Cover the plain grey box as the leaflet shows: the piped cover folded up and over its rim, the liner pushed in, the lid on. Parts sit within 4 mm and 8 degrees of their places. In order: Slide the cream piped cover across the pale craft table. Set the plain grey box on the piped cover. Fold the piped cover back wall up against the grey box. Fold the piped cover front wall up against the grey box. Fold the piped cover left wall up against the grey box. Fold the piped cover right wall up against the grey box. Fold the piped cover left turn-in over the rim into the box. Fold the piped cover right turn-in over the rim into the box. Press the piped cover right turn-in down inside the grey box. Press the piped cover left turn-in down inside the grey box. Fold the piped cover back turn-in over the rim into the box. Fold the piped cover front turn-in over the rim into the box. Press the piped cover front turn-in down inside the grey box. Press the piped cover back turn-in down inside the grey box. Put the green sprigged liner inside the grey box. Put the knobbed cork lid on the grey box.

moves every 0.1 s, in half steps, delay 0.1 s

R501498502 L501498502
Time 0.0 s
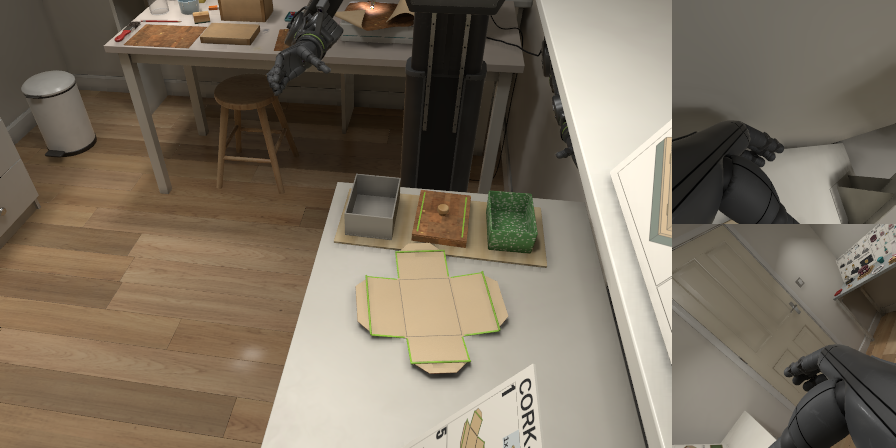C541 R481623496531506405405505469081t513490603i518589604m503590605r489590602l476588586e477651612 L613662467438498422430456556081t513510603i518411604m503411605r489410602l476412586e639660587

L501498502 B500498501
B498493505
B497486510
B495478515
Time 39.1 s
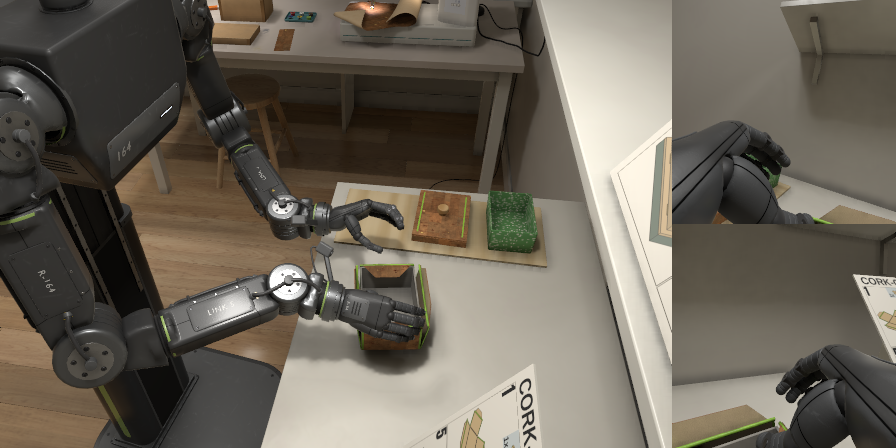C541 R525681399574560531560462430037t513514605i517564605m503565605r489565602l477567592e410660371 L520677440573535442432547443046t513490604i517431605m504431605r490431602l477429592e435658516

R473504500518536536500e510506532 L498514477484482540500
R474502498518534536500e517502527 L500514476484482540500
R474502498516534537500e522502528 L500514476484484540500
R476500497515534536500e524500537 L500514476483484541500
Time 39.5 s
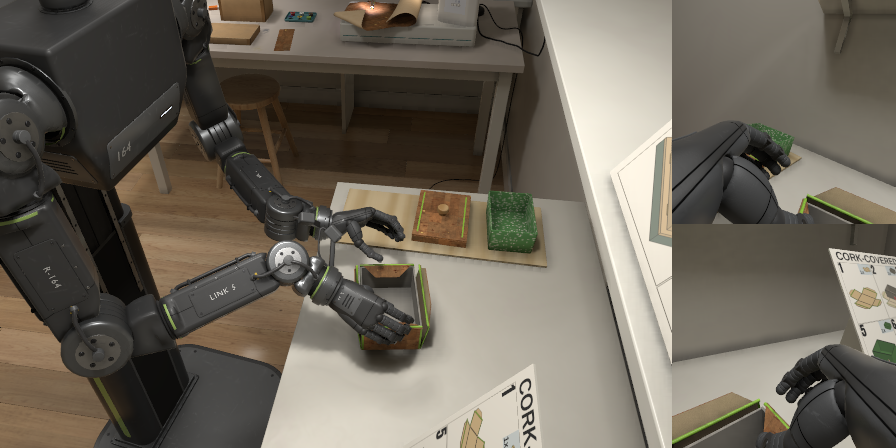C541 R521682399567570524551481416037t513514605i517564605m503565605r489565602l477567592e410661376 L520679437570546445431526433046t513490604i517431605m504431605r490431602l477429592e432661508

R477500499514534534500e523500543 L500514476484484540500e512508458
R480500499513528530500 L499510478487486534500e521504468
R484500499512522524500 L498508484490490527500e526502477
R490500500508514514500 L498504490e518500487
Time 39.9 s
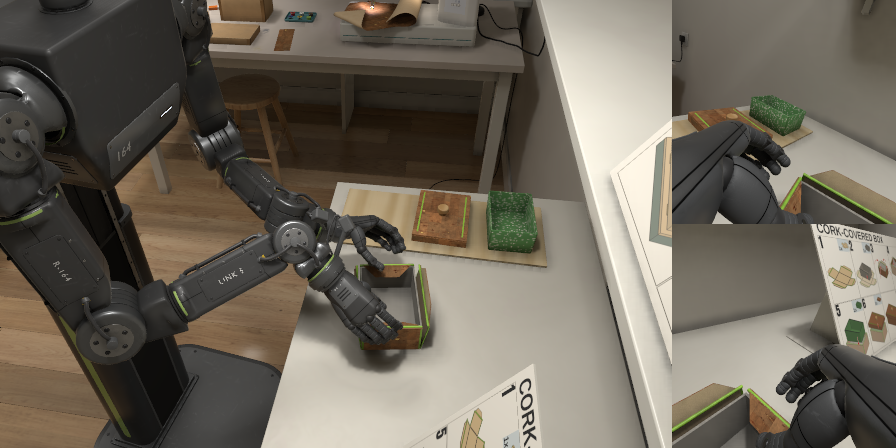C541 R517682398558579520539495408037t513514605i517564605m503565605r489565602l477567592e414661381 L520682434565554446433507426046t513490604i517431605m504431605r490431602l477429592e433662501

R494500499503508508500 L497502495497496510500e511500495
hold
R497498500t500502500i500498500m500498500r500497500l500497500 Lt500497500i500503500m500503500r500503500l500503500
Rt500507499i500496500 Lt500496500i500502500m500501500
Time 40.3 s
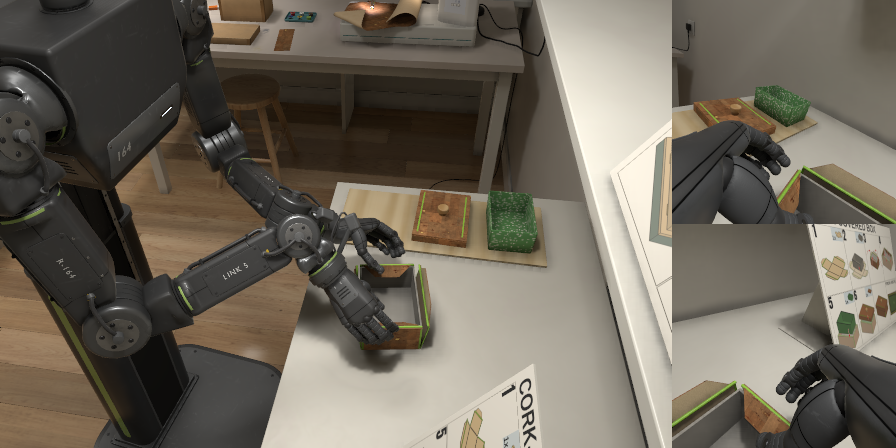C541 R516683398554582519533500406037t513514605i517564605m503565605r489565602l477567592e415661384 L520683432562557447435500424046t513490604i517431605m504431605r490431602l477429592e435663500

Rt500502500i500498500 Lt501486499i500507500m500503500
Rt500508499i500496499m500498500 Lt500497500i500501500m500501500
R498502501t500501500i500498500m500498500r500497500l500497500 L500502500t500490498i500506499m500505499r500504500l500504500
R498514501t500502500m500499500 L500514500t499502500i500502500m500502500r500502500l500503500
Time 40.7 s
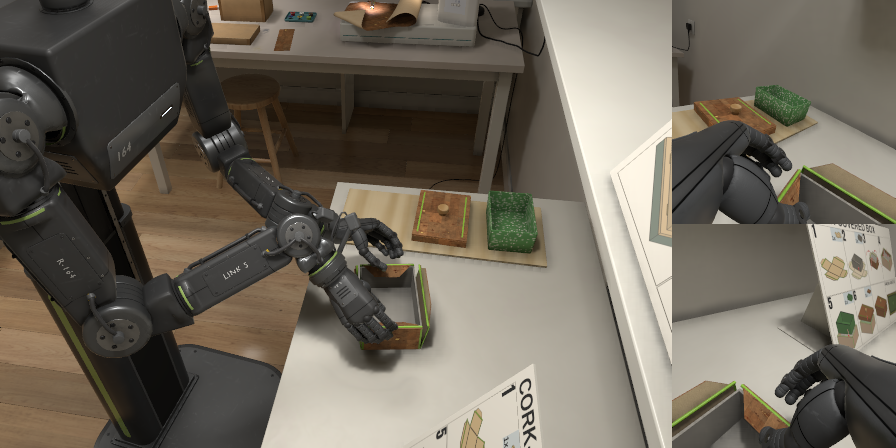C541 R516683398554582519533500406030t513519604i517561605m503562605r489562602l477564592e415661384 L520683432562558447435500424034t513481604i517436605m504433605r490433602l477432592e435663500

R498528501t501508498i500495499m500497499r500494500l500494500 L500526500t500500501i500504500m500504500r500505500l500505500
R498528501t500502500i500496500m500495500 L497528500t500500501i500503501m500504501r500505500l500505500
R498522501t500502500i500496500r500494500l500495500 L497524500t500497500i500504500m500504500r500505500l500505500
R498516501t499500502i500497501m500496501l500496500 L497516500t500496500i500505500m500505500r500506500l500505500
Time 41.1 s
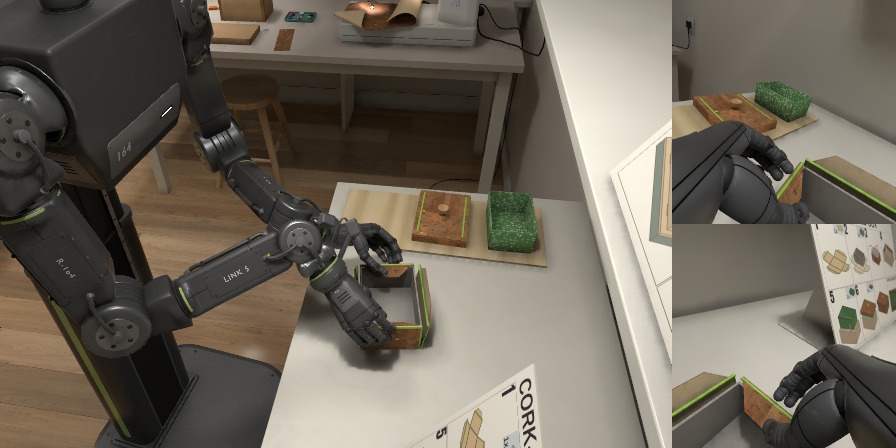C541 R516686398554582519533500406020t513524603i517556605m504558605r489556602l476558592e415661384 L520686432562557447435500424028t513480604i517441605m504439605r490439602l477438592e435663499

R497514500t500501501i500496500m500496500r500495500l500495500 L497514500t500496500i500505500m500505500r500506500l500505500
R497514500t500503500i500495500m500495500r500494500l501495500 L497512500t500497500i500499500m500505500r500506500l500505500
R496512498t500505500i500498500m500495500l501495500 L498512501t500496500m500505500r500506500l500505500
R498512497t499500500i501500500m500495500 L498510501m500505500r500506500l500505500
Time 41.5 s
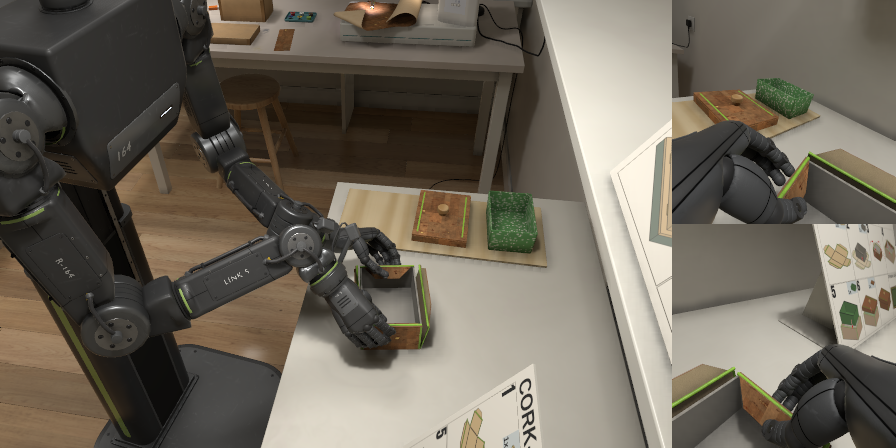C541 R516689398554582519533500406014t513526604i517552606m504553605r489550603l477552592e414661384 L520689432562557447435500424020t513476604i517443605m504445605r490446602l476445592e434663499

Rt500502499i500497499m500500499r500497500l500496500 L500508503t500502500m500505500l500505500
R499506498t501512495i500491497m500498498 Lm500505500
Rt502522491i499487496m500496498 Lt500489497i500505499m500502499r500499500l501500500
Rt502522491i499487495m500495498 Lt501476492i500511497m500503498
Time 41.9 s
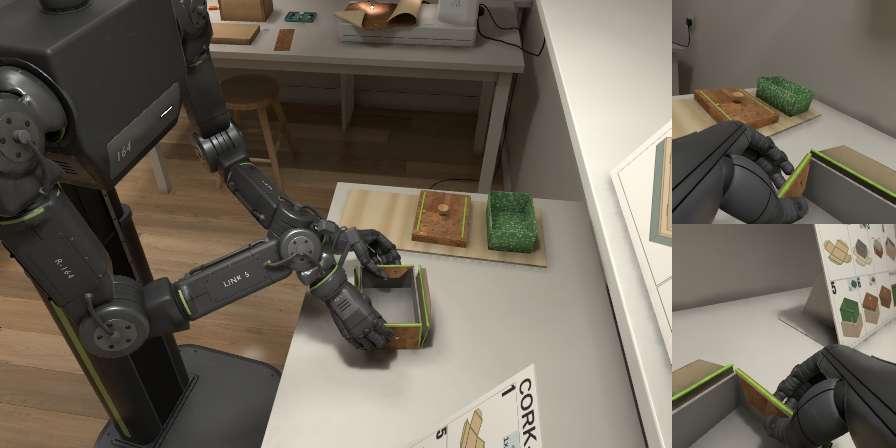C541 R516690398554582519533500406009t513529604i518550605m504550604r489547603l477548592e414661384 L520690433562557447435500424019t514477605i517441605m504449606r490451602l476450592e434663499

Rt502518493i499486495 Lt502470487i500515495m500507496
Rt502519491i500485494m500497499 Lt501477489m500509495l500499500
Rt501516493i500488495m500498499 Lt500485494i499512497m500508497
Rt500506498i500497499m501500500 Lt500497499i499504499m500503499
